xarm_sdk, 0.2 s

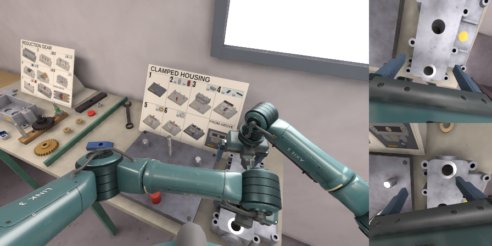R 488 -159 946, 12 8 -99, -8 -99 -9, 110. L 321 -136 946, 25 -8 -97, -34 -94 -1, 110. Base. Head 2 41. Camera 113 2 1434, 75 2 -66, 3 -100 0
right.set_servo_cartesian([487.9, -159.3, 945.5, -174.8, -6.5, -5.5])
right.set_gripper_position(850)
left.set_servo_cartesian([321.4, -135.5, 945.9, -179.2, -14.9, -20.0])
left.set_gripper_position(848)
base.move(0.0, 0.0, 0.0)
head.move(1.8, 41.3)

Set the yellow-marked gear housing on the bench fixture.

right.set_servo_cartesian([483.8, -176.0, 946.6, -177.3, -1.5, -12.3])
left.set_servo_cartesian([320.7, -136.5, 946.0, -179.5, -15.1, -20.0])
base.move(-0.1, 0.1, 0.0)
